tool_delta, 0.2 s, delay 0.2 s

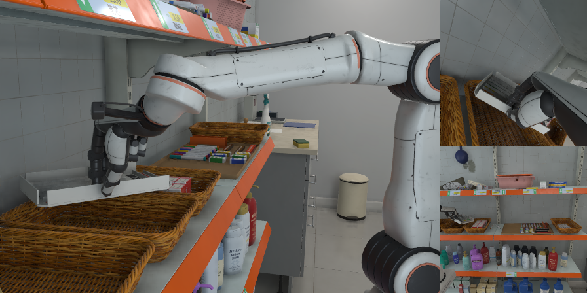R -215 233 805, -26 94 21, -53 -32 79, 0, tips 22 57 176, 34 75 178, 13 76 178, -14 61 79, -31 60 72. Base. Camera 357, 0 19 98, 100 -1 0

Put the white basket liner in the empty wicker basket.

R517495503498489526500t503532486i496483493m495482489r500500500l501500500 B500500500
